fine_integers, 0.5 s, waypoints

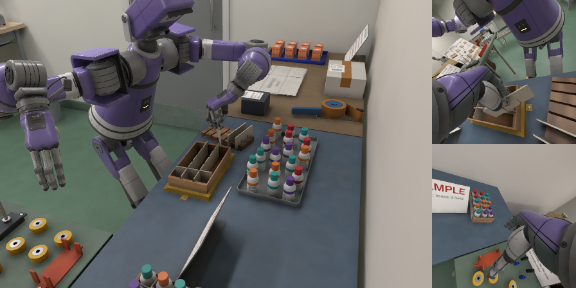R 330 -540 274, 0 0 -100, 86 -50 0, 96, tips 15 -12 123, 21 106 124, 4 106 125, -13 107 122. L 365 44 137, -1 -3 -100, 70 71 -3, 0, tips 15 -39 124, 24 -52 126, 6 -53 125, -10 -42 56. Base. Camera 1017 -839 741, -51 68 -53, 81 59 -2
33006,-53984,27364,27192,15654,-42,9600,1496,-1203,12307,2110,10564,12424,395,10632,12533,-1254,10668,12163,36469,4408,13679,11933,28992,-515,0,1472,-3947,12406,2428,-5239,12556,604,-5303,12497,-1024,-4243,5602,0,0,0

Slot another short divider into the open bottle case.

33002,-53979,27355,27192,15655,-43,9600,1492,-1200,12307,2112,10562,12425,393,10631,12533,-1256,10666,12164,37619,-2208,14073,2985,30898,-832,0,1651,-5144,11970,2193,-4696,12304,537,-4796,12275,-1020,-4206,5670,3,-13,0
